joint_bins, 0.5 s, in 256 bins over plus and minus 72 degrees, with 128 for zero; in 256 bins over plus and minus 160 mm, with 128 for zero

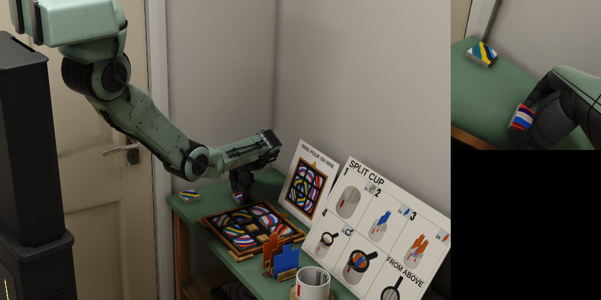R joints -11 35 49 36 -72 -76, 670 236 821, -1 0 -100, 19 98 0, 28, tips 20 23 149, 20 88 150, 8 52 86, -13 48 76. Torso joints 723. Camera -564 -1308 1962, 54 71 -44, 80 -60 1

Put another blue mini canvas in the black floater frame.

129 118 154 122 123 150 28 128 129 128 128 127 128 128 128 122 128 129 124 128
